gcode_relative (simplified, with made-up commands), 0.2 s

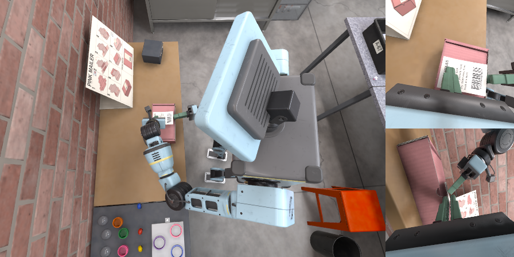R 390 -139 81, 94 35 -1, 0 1 100, 6. L 494 -116 83, 8 -58 -81, -99 -15 0, 0. Base. Camera 309 223 1092, -2 -29 -96, -99 -12 6

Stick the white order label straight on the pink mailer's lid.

T1 G91 G1 X-14.1 Y-5.3 Z1.0 A0.0 B0.0 C0.0 S8.0
